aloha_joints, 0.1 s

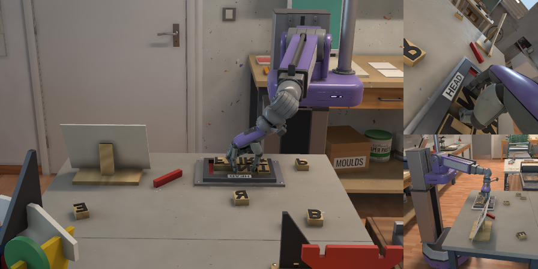R joints 13 79 26 -39 -72 84, 551 -231 35, -1 -3 -100, 4 -100 3, 38, tips 15 19 122, 24 72 123, 7 72 123, -8 28 65, -17 31 57. Torso joints 710. Base. Camera 2012 -267 673, -94 -6 -34, -6 100 0
[0.235, 1.377, 0.026, -0.687, -1.256, 1.472, 0.41, 0.015, 0.019, 0.122, 0.024, 0.072, 0.123, 0.007, 0.072, 0.123, -0.008, 0.028, 0.065, -0.017, 0.031, 0.057, 0.710, 0.000, 0.000, 0.000]

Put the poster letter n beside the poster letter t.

[0.235, 1.377, 0.026, -0.686, -1.256, 1.471, 0.42, 0.015, 0.019, 0.121, 0.024, 0.072, 0.123, 0.006, 0.072, 0.123, -0.008, 0.028, 0.064, -0.017, 0.031, 0.057, 0.710, 0.000, 0.000, 0.000]
